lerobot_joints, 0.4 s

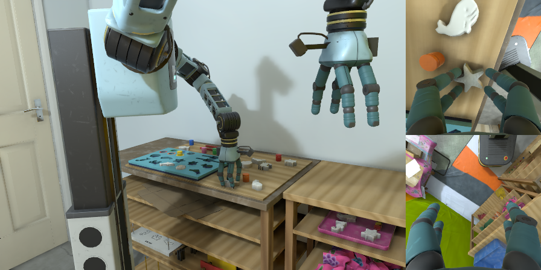R joints -27 122 30 113 117 -78 -54, 412 -292 361, 0 0 -100, 0 100 0, 112, tips 19 -66 131, 19 66 131, -19 66 131, -19 -66 131. L joints 61 67 -111 123 -131 60 -49, 283 257 33, 1 0 -100, -48 -88 0, 40, tips 18 28 131, 19 -28 131, -19 -28 131, -19 28 131. Torso joints 806. Base. Camera 153 -816 452, 3 97 -22, 100 -4 -4
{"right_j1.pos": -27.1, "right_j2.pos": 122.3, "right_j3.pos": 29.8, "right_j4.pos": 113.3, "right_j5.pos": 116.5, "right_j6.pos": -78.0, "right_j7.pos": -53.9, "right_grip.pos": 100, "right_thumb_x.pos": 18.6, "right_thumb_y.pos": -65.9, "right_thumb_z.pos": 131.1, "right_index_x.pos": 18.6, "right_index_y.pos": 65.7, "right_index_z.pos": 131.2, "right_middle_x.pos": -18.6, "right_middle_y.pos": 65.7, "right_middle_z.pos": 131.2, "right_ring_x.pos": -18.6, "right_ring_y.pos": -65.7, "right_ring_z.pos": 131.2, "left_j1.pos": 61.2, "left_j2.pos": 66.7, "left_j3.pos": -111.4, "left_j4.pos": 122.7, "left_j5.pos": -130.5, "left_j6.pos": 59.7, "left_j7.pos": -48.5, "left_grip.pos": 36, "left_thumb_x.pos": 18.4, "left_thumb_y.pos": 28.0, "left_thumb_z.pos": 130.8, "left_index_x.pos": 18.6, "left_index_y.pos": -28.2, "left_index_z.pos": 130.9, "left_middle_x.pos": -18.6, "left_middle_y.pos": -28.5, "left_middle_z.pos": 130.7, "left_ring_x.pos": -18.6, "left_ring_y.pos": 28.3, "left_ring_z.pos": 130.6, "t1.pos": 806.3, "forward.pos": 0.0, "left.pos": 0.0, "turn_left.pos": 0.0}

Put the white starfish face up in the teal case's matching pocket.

{"right_j1.pos": -27.2, "right_j2.pos": 122.3, "right_j3.pos": 29.8, "right_j4.pos": 113.3, "right_j5.pos": 116.5, "right_j6.pos": -78.0, "right_j7.pos": -53.9, "right_grip.pos": 100, "right_thumb_x.pos": 18.6, "right_thumb_y.pos": -65.8, "right_thumb_z.pos": 131.2, "right_index_x.pos": 18.6, "right_index_y.pos": 65.7, "right_index_z.pos": 131.2, "right_middle_x.pos": -18.6, "right_middle_y.pos": 65.7, "right_middle_z.pos": 131.2, "right_ring_x.pos": -18.6, "right_ring_y.pos": -65.7, "right_ring_z.pos": 131.2, "left_j1.pos": 60.9, "left_j2.pos": 66.4, "left_j3.pos": -111.3, "left_j4.pos": 122.2, "left_j5.pos": -130.7, "left_j6.pos": 59.4, "left_j7.pos": -48.4, "left_grip.pos": 27, "left_thumb_x.pos": 18.4, "left_thumb_y.pos": 22.3, "left_thumb_z.pos": 130.8, "left_index_x.pos": 18.6, "left_index_y.pos": -22.4, "left_index_z.pos": 130.8, "left_middle_x.pos": -18.6, "left_middle_y.pos": -23.1, "left_middle_z.pos": 130.3, "left_ring_x.pos": -18.6, "left_ring_y.pos": 24.1, "left_ring_z.pos": 130.6, "t1.pos": 806.3, "forward.pos": -0.1, "left.pos": -0.2, "turn_left.pos": 0.0}
